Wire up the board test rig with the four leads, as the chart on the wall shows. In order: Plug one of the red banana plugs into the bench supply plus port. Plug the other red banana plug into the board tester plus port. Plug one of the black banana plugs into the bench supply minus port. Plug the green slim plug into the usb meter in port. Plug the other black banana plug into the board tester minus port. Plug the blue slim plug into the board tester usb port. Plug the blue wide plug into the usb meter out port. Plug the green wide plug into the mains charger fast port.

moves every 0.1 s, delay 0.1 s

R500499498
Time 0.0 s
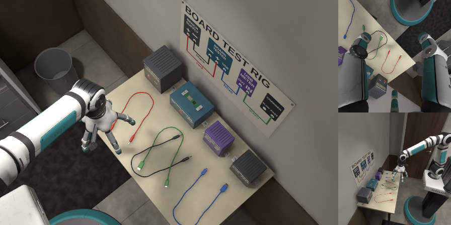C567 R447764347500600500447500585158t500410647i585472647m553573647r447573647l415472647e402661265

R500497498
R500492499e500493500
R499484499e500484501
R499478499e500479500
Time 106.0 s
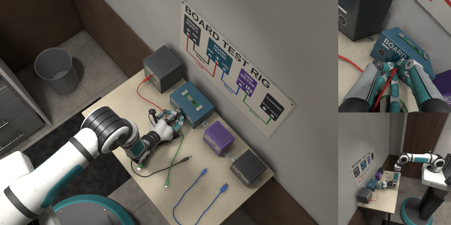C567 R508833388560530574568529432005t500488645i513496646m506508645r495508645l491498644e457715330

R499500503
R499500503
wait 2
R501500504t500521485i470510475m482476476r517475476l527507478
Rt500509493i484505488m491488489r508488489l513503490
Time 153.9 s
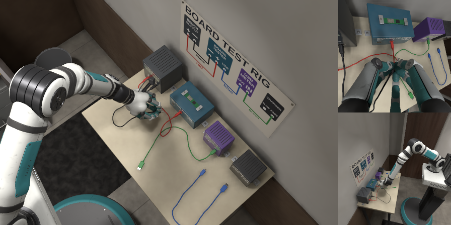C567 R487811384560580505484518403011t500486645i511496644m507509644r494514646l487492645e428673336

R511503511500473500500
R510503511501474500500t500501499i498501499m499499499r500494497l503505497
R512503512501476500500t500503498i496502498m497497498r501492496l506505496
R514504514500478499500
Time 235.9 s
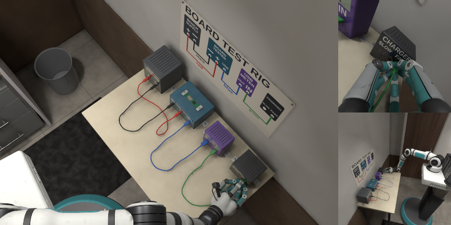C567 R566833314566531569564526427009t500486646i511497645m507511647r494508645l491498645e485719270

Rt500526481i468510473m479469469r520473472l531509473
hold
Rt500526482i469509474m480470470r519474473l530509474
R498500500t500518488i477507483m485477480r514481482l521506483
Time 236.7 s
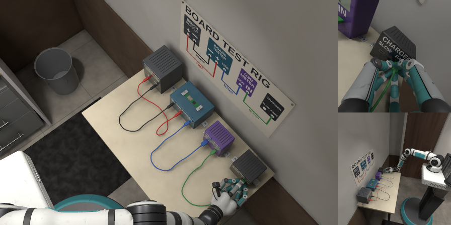C567 R566833314566533567563525426019t500481645i515495644m509514645r491512645l485495644e484717270

R490492493495504507500t500496501i506498502m504505502r496506502l494498502
R488488492494505508500m501501501r499501501
R486484490494506509500t500501500i499500500r501499500
R485482489495505508500
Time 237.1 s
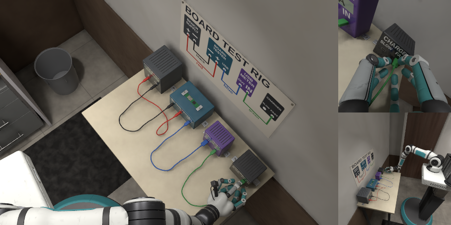C567 R561829310566545560555526420035t500475647i524492647m515521647r485521647l476492647e483703271

R485484490496504507500
R489490493497503505500
R494495497498502503500
R498499499
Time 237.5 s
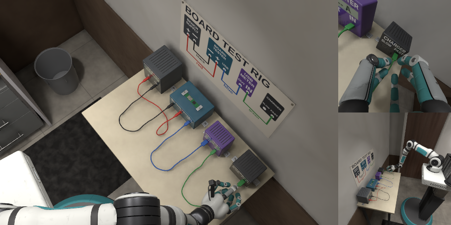C567 R555823306565554554548526416034t500475646i524492647m515520647r486520647l476492647e481693271

hold
hold
hold
hold
R496491498498500501500t500498500i502500500m501501500r499502500l498499500
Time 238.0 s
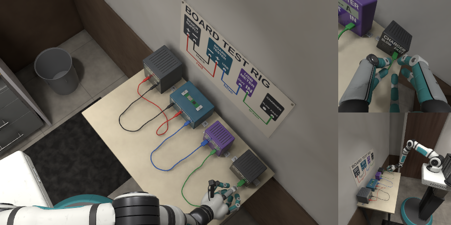C567 R555823305565555553547526416034t500475646i524492647m515520647r486520646l476492647e481692271

R491481494497500503500t500495500i505499500m503504500r497504500l495498500
R487470491496500506500t500492500i508498500m505507500r495507500l493498500
R484466489495500507500r496505500
R486469490495500506500
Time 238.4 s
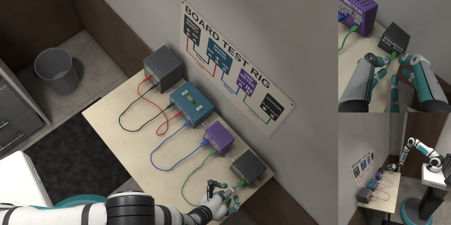C567 R551813302561561550546525415045t500469647i529491647m518525647r482525646l471491647e476677269

R490478493496500504500
R494486497497499503500
R496491499
R499496500
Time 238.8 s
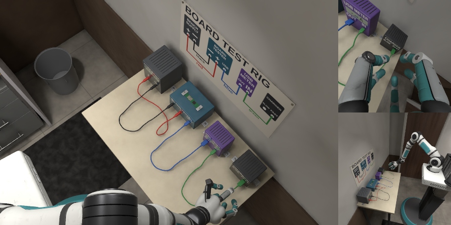C567 R546804299558567547545523414050t500467646i531490647m520527647r481526646l469490647e471668268

hold
R500501501
hold
hold
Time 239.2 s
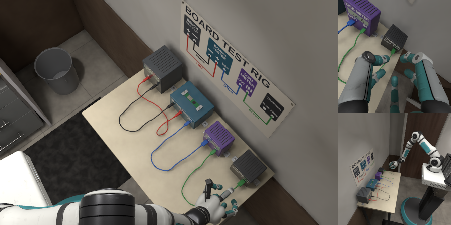C567 R546804298557567548545523414050t500467646i532490647m520527647r481526646l469490647e471668268

hold
hold
hold
hold
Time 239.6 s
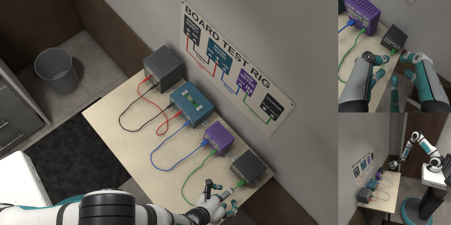C567 R546804298557567548545523414050t500467646i532490647m520527647r481526646l469490647e471668268

hold
hold
hold
hold
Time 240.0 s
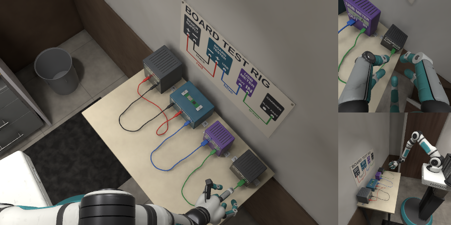C567 R546804298557567548545523414050t500467646i532490647m520527647r481526646l469490647e471668268

done
